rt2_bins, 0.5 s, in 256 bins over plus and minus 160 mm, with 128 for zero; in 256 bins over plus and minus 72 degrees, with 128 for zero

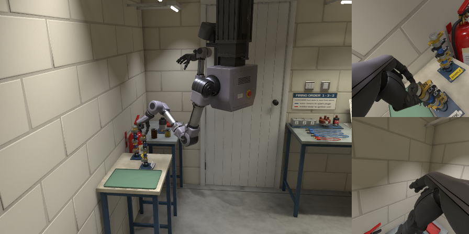R 579 -122 690, 45 50 -74, 89 -24 38, 96, tips 15 -12 123, 26 105 124, 5 106 125, -16 106 122, -40 102 103. L 490 340 268, -1 1 -100, -84 -54 0, 13, tips 14 -26 125, 22 -64 126, 5 -45 63, -12 -43 56, -28 -40 51. Base. Camera -1016 1383 912, 71 -64 -28, -67 -74 -2

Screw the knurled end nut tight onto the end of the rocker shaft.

0 128 128 128 128 128 128 0 128 128 128 128 128 128 128 128 128 128 128 128 128 128 128 129 128 129 128 127 87 255 127 134 130 128 124 130 128 128 128 128 128 128 128 128 128 128 128 128
